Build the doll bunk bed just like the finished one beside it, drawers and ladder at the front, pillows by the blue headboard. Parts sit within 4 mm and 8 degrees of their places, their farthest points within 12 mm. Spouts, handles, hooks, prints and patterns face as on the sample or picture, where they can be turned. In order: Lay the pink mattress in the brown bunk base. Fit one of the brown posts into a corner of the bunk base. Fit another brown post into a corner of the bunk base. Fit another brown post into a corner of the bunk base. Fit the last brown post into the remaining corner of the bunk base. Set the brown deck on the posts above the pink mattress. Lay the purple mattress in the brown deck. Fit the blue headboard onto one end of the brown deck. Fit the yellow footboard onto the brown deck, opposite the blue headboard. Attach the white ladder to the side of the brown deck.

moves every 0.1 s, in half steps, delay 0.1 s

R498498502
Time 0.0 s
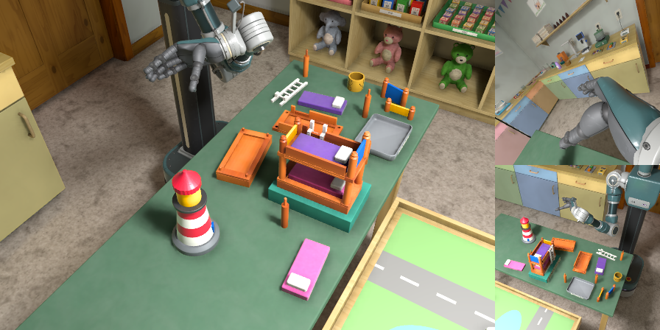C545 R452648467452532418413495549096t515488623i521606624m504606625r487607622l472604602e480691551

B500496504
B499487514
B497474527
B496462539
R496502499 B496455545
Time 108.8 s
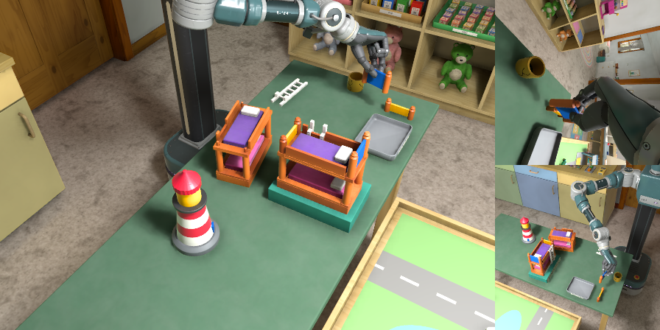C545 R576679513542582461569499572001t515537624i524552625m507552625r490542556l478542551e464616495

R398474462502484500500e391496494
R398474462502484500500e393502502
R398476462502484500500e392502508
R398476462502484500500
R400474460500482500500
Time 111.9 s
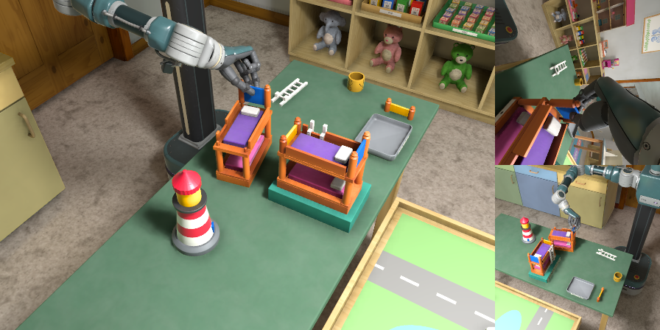C545 R496668483556582485533495594001t515537624i524552625m507552625r490543555l478542551e398613508

R501508504
R500512502
R498514502500498500500
R498516500t503520492i498491496m498489494
R500514502500498500500
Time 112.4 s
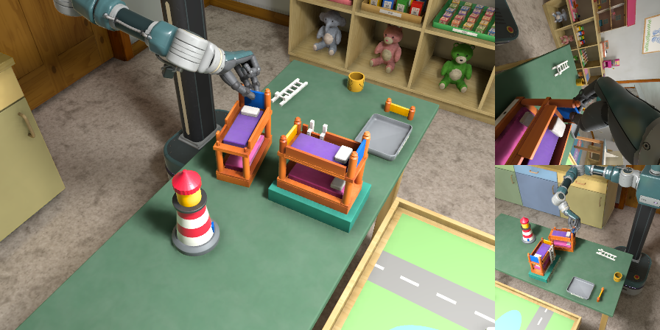C545 R496671483556582485532495595001t515537624i524552625m507552625r490543555l478542551e399613508

R500510502
R500508502500498502500m500490495
R500508502
hold
Rt504515495i498493498m501493497
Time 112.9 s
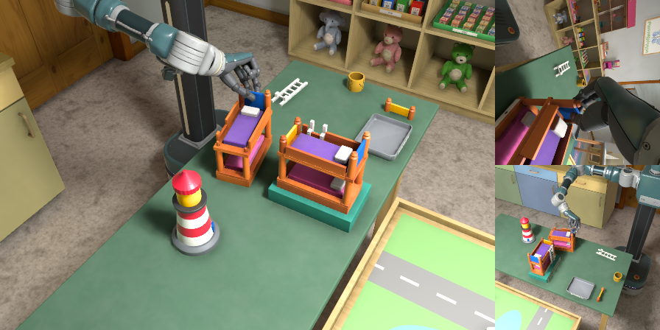C545 R496671482556582486531495595001t514537624i524552625m505552625r490543555l478542551e399613508

R500506502t501505499i499498499m500497499
R500502502500500500500t500499500i500501500m499500500
R500500502t500499500m499501500
R500494502t500498500i500502500m500502500
R500478502t500498500i500502500m500502500
R503460504t500495500i501508500m500508500r500499501l500499501
R515446508t501490500i500513500m500513500r500499502
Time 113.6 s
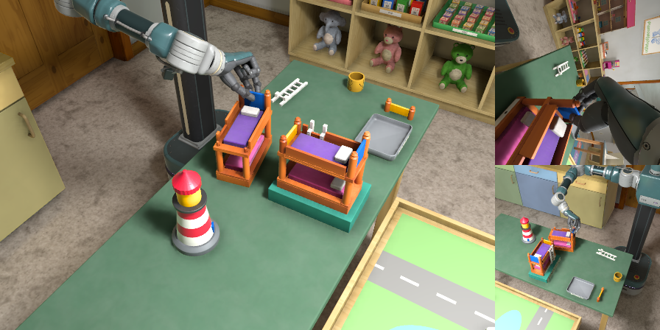C545 R496670482556582486531495595006t514534624i524555626m504555626r490543555l478542551e399613508

R535442512500502502500t501490500i500514500m501514500r500498506l500499504
R566460521501506506500t501494500i499509500m502509500r500499504l501497505
R592484527501508508500r500499507l501499506e559502464
R607508531501508508500r500499505e572502460
R609522531501510508500r500499504l500501503e579504462
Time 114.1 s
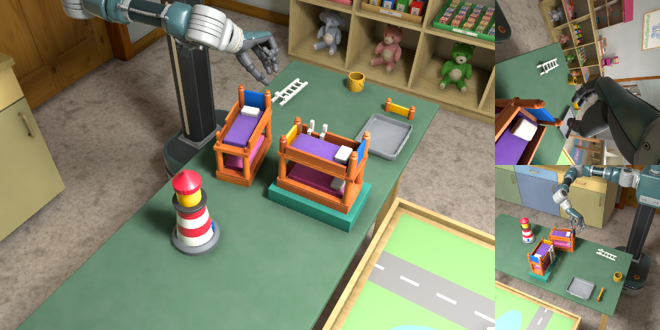C545 R509659486552584485535495594032t515523624i524570625m506570626r490541562l478539556e406613503

R607532531501510508500l500500502e587504465
R605534531499508508500r500500501
R605536531499508508500
R607536531501510506500
R607536531501510506500
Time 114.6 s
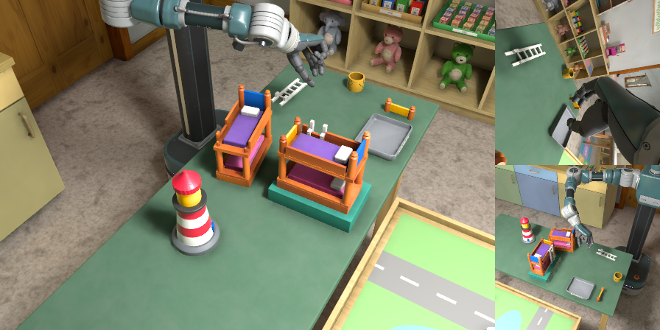C545 R537668493544588482542497591032t515523624i524570625m506570626r490540566l478539559e430614495

R605538531501510508500
R605538531501508508500e614510503
R605536531503508506500e615510511
R605536531503510506500e615514519
R602538530501510508500e610518528
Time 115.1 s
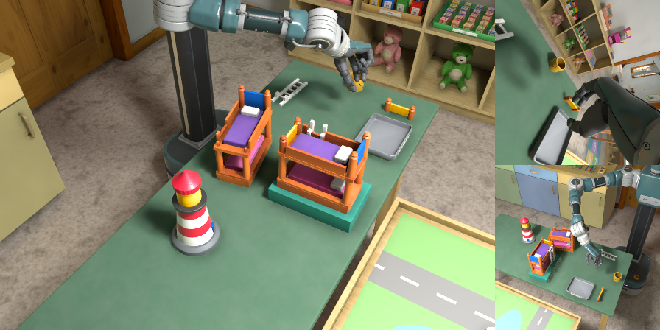C545 R566677500537591481549498587032t515523624i524570625m506570626r490540566l478539560e459617494

R596534527501508506500e607520535
R585530524501506506500
R568528521501506504500
R554528517500506502500
R532530509500504502500
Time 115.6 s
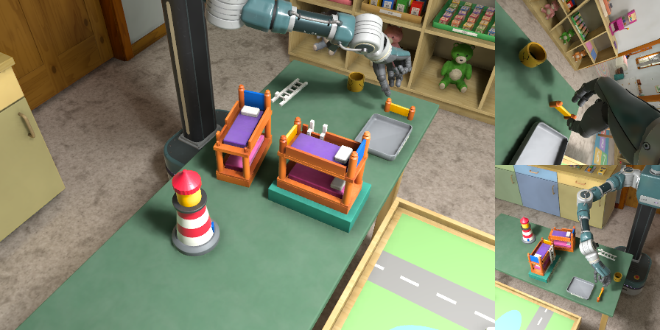C545 R589687506529594481555500583032t515523624i524570625m506570626r490540566l478539560e486621503

R513530506
R503518504
hold
hold
hold
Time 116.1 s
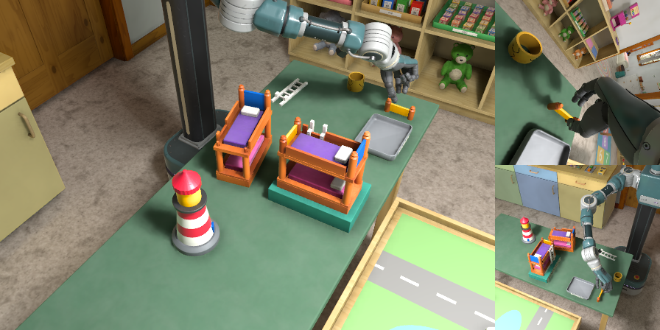C545 R594692507528594480557500582032t515523624i524570625m506570626r490540566l478539560e491626507

R502516500t500504500i500495500m500494500
R506534499
R506542499t500504500i500494500m500494500
R506536499t500504501i500494500m500494500
R504528499i500494500m500494500
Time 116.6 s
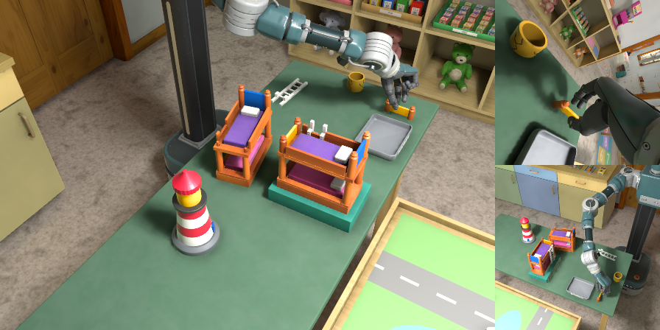C545 R595699506528594480557500582022t515527624i524564626m506564626r490540566l478539560e493629509

R502520500t500504500i500494500m500494500
R500510502t500506500i500494500m500494500
Rt500506500i500494500m500494500
Rt500506500i500494500m500494500
R498498502t500506499i500494499m500495499
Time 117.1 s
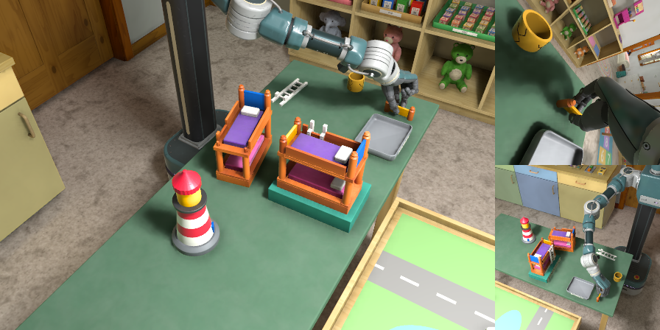C545 R596703506528594480557500582005t515535625i524555626m506554626r490540566l478539560e495633511

Rt500505498i499497498m500498498
Rt501514495i498495497m499495496r500500498l501500498
Rt502521492i497492496m499491495r500500497
Rt502522491i498490496m499490495l501500497
R498496502r500500497
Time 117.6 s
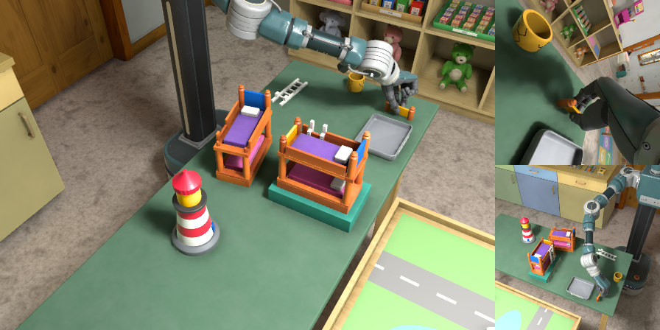C545 R596703506528594480557500582001t515537624i523553625m506553625r490540564l479539558e495633511

R498480502t502520492r500500497l501500498e501486496
R496464501r500500497l500500498e496474488
R480452491i497490496r500500497l500500498
R459452483500498500500
R438450468500496500500r500501497l500501498
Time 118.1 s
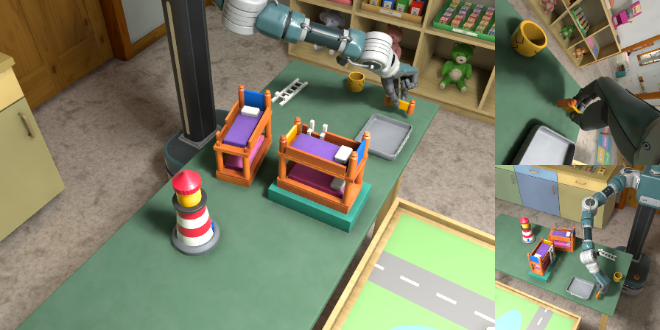C545 R593696504528594480557500582001t515537624i524553625m506553625r490540560l479539554e493628508

R423450462500494500500
R416450457500494500500e422470460
R412452456500494500500r499501499l500501498
R411452454500494500500
R411452454500494500500
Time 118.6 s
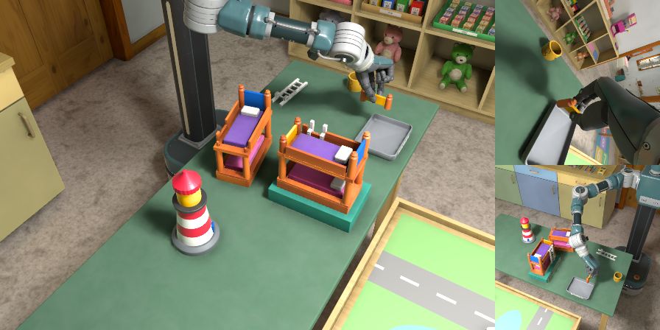C545 R572683493530594481553500585001t515537624i524553625m506553625r490541557l478541552e472620497

R412454456500492502500r500501499e425480486
R412454456500494502500e429480490
R412454456500494502500e432480491
R411454454500494500500e434482495
R411450454500494500500
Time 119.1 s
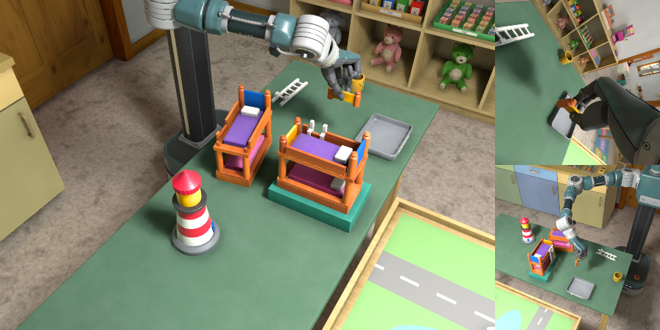C545 R549671481530594483548500588001t515537624i524553625m506553625r490542556l478541551e452615493

R411448454500494500500
R410454456500494502500
R412454456500494502500
R412456456500494500500
R411458454500494500500
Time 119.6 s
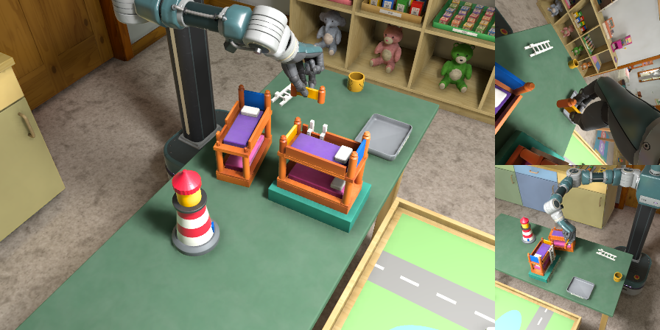C545 R525659468531594485543500590001t515537624i524553625m506553625r490542556l478541551e435612494

R407472453500494500500e465490508
R405490453500494502500e469492507
R407516453498494502500
R413534456498494500500
R420540461500494500500
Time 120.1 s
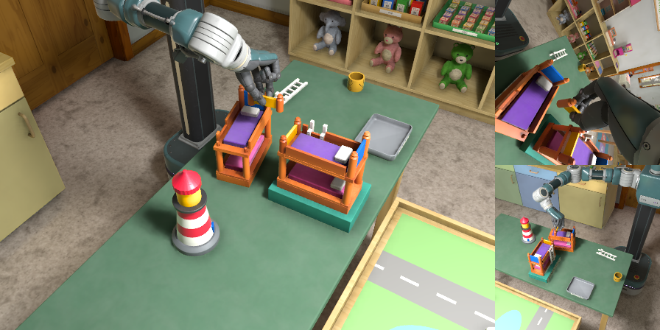C545 R500657455532594486538500593001t515537624i524553625m506553625r490542556l478541551e424611496

R429538465
R442534471500496502500
R454530477
R469528487498498500500
R483524495498498500500
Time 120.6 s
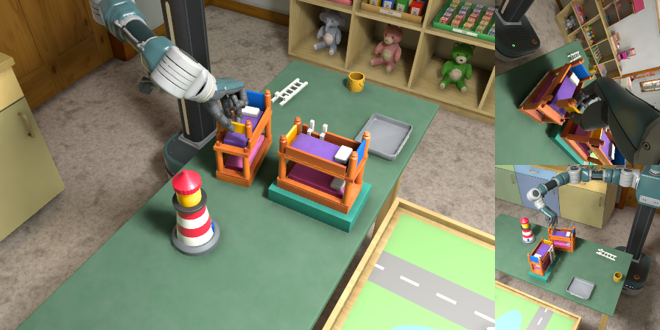C545 R485666447533594488534500594001t515537624i524553625m506553625r490542556l478541551e422614497

R492516501
hold
hold
hold
R501500504504500501500
R501504504506498501500
